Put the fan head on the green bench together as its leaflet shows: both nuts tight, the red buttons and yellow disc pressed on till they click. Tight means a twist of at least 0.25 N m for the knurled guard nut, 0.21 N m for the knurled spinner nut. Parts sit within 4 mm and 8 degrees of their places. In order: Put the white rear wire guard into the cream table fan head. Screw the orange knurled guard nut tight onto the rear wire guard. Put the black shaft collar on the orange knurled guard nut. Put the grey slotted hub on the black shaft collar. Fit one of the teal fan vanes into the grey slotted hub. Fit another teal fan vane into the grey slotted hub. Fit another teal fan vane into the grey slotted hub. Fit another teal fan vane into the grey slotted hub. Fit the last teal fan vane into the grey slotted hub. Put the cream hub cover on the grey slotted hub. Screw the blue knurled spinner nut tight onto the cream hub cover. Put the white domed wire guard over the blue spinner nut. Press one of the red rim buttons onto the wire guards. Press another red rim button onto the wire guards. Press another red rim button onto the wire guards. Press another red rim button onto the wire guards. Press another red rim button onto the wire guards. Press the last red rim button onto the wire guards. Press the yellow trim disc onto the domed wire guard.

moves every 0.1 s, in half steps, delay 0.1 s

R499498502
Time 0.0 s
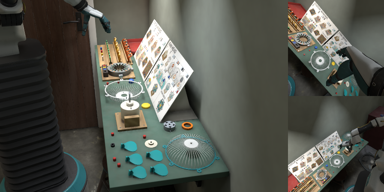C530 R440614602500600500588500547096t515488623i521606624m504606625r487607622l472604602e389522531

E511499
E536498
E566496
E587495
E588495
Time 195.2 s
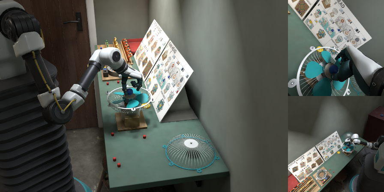C530 R484670558500600500587500550035t509509624i515576625m506543574r490540566l478539560e413658492

R431498477t507510500
R456500451t501503500
R505500452t498499500
R525500456
R521500452i498497500
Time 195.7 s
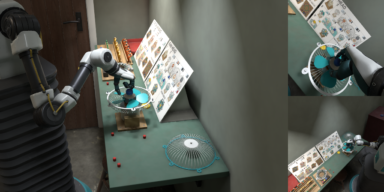C530 R477670553501600501586499550029t516518624i517581625m506543574r490540566l478539560e409655483

R512498462i498493500
R531496494i499492500
R556496526i500498500
R541498546
R496498544
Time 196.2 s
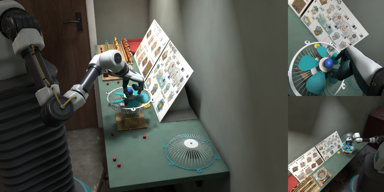C530 R487670550500600500587500550027t515517624i515575625m506543574r490540566l478539560e419645473

R470496539i500501500
R471496546
R462496534t509507501
R436498497t508510500
R443500460t503505500
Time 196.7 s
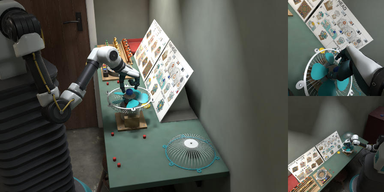C530 R480670560500600500587500550029t515516624i515576625m506543574r490540566l478539560e409662500

R489498450t499500500
R522498453
R524500454
R513500455i498493499
R521496481i499492499
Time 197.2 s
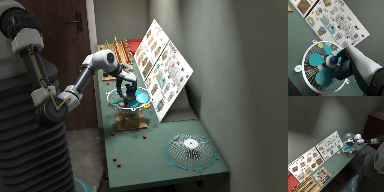C530 R479670548500600500587500550029t515518625i515581626m506543574r490540566l478539560e414646472

R545496517i500496500
R551498539i501500500
R515498546
R478496541i500501500
R470496544
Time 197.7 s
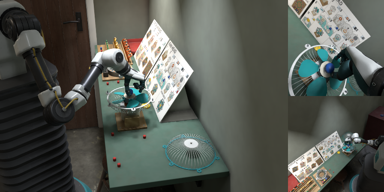C530 R487670554500600500587500550030t509515624i515576625m506543574r490540566l478539560e417652483

R470496544t508505500
R447496512t509509500
R432498471t506509499
R467498451t501502500
R512498453t498499500
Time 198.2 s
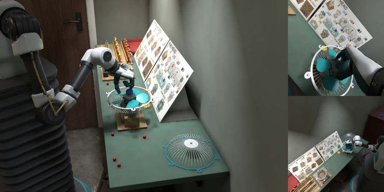C530 R475670556500600500587500550026t518519624i515576625m506543574r490540566l478539560e405661495

R525500456
R516500452i498495500
R516498468i499492500
R536496502i500493500
R556498533i500498500
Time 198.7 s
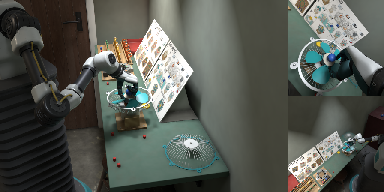C530 R481670546500600500587500550027t515517624i515576626m506543574r490540566l478539560e418638465

R530498546i500501500
R488496543
R469496541
R473496547t507503501
R459496526t509508501
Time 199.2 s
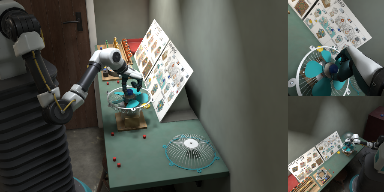C530 R484670557500600500587500550035t507510624i515576626m506543574r490540566l478539560e413657491

R431498488t510512500
R449500456t502504500
R497498451t499500500
R524498454
R525500452
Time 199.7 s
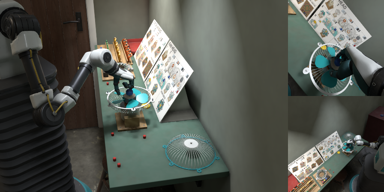C530 R476670554500600501586499551027t516519625i518578626m506543574r490540566l478539560e408656484

R517500451t499499500i496495499
R517498481i498491499
R523494518i500496500
R509494541i500499500
R490494539i501501500
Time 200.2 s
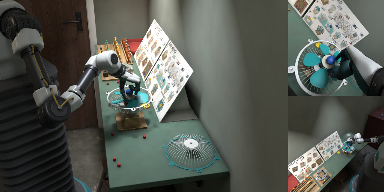C530 R483670549500600500587500550026t515518625i515575625m506543574r490540566l478539560e417644471

R484496522i500501500
hold
hold
hold
hold
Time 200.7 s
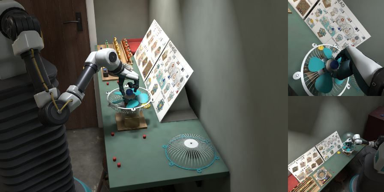C530 R481670554500600500587500550027t515518625i515576625m506543574r490540566l478539560e412655484

hold
R496496505
hold
hold
hold
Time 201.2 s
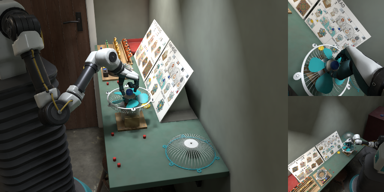C530 R481670554500600500587500550027t515518625i515576625m506543574r490540566l478539560e412655485

R505498483
R516498472
R531500483
R538502503
R511498524
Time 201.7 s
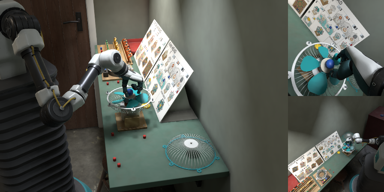C530 R487671551500600500587500550027t515518625i515576625m506543574r490540566l478539560e417648476

R477496538
R467496547
R468496549t508503500
R448496519t514507501
R430494481t516511500
